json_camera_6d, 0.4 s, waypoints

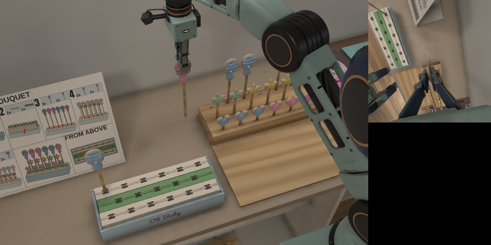R -4 -160 1164, 5 64 76, -32 -71 62, 7. Base. Camera 1095, -3 -65 -76
{"arm": {"position": [-0.004, -0.160, 1.164], "rotation": [-0.947, 0.272, -0.171, -0.318, -0.715, 0.623], "gripper": 0.007}, "base": [0.000, 0.000, 0.000]}

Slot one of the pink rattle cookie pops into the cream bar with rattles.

{"arm": {"position": [-0.092, -0.067, 1.087], "rotation": [-0.948, 0.266, -0.177, -0.317, -0.718, 0.619], "gripper": 0.005}, "base": [0.000, 0.000, 0.000]}
